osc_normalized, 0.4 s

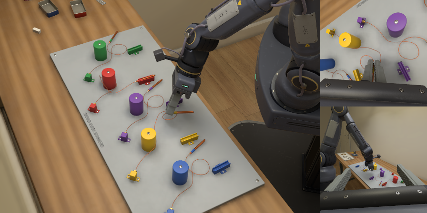R 368 -131 324, 8 99 -7, 98 -6 19, 110. L 410 310 56, 27 36 -89, 16 -93 -32, 5. Camera 292 1122 993, 12 -65 -75, -98 -19 1

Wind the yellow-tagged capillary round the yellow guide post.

[0.003, -0.001, -0.001, 0.000, 0.000, 0.000, -1.00, 0.411, 0.084, 0.232, 0.070, 0.378, -0.212, 1.00]
